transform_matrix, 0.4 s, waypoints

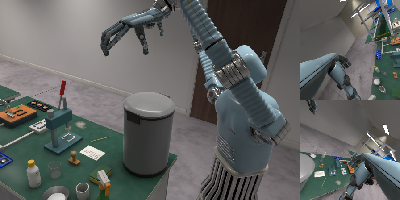R 390 -455 643, 0 0 -100, 100 0 0, 108, tips 16 23 126, 26 155 127, 7 155 127, -9 63 72, -21 61 65. L 598 -1 661, 0 0 -100, -100 0 0, 108, tips 16 -23 126, 25 -155 127, 6 -155 127, -11 -156 122, -28 -156 103. Camera 732 729 840, -27 -86 -43, -96 27 6
right matrix: 0.000 1.000 -0.001 0.390 1.000 0.000 0.001 -0.455 0.001 -0.001 -1.000 0.643; gripper: 0.108; thumb: 0.016 0.023 0.126; index: 0.026 0.155 0.127; middle: 0.007 0.155 0.127; ring: -0.009 0.063 0.072; little: -0.021 0.061 0.065
left matrix: 0.001 -1.000 -0.001 0.598 -1.000 -0.001 0.000 -0.001 0.000 0.001 -1.000 0.661; gripper: 0.108; thumb: 0.016 -0.023 0.126; index: 0.025 -0.155 0.127; middle: 0.006 -0.155 0.127; ring: -0.011 -0.156 0.122; little: -0.028 -0.156 0.103

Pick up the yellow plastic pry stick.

right matrix: 0.000 1.000 0.000 0.390 1.000 0.000 0.000 -0.455 0.000 0.000 -1.000 0.642; index: 0.025 0.155 0.127; ring: -0.010 0.063 0.072; little: -0.020 0.061 0.063
left matrix: 0.001 -1.000 0.000 0.598 -1.000 -0.001 0.000 -0.001 0.000 0.000 -1.000 0.661; gripper: 0.081; thumb: 0.079 -0.109 0.088; index: 0.028 -0.198 0.096; middle: 0.005 -0.206 0.107; ring: -0.016 -0.189 0.107; little: -0.037 -0.166 0.092
